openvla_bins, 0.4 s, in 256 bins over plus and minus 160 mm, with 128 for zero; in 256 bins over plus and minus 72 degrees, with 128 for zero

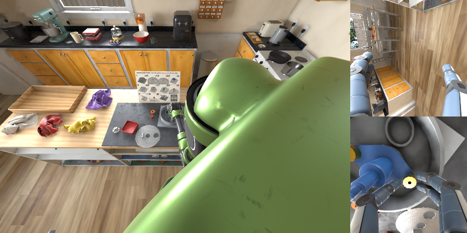R -33 12 1018, 0 56 83, 49 73 -48, 27, tips 0 -23 145, 12 22 146, -12 22 146. L -545 516 442, -82 25 52, 57 51 65, 126, tips 0 75 145, 12 -74 147, -12 -74 147. Base. Head -54 56. Camera 922, 0 -56 -83

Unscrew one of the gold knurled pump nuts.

128 128 128 128 125 123 27 128 132 128 128 123 128 128 126 128 128 128 128 128 128 128 255 128 128 128 128 128 128 128 128 128 128 128 128 128 128
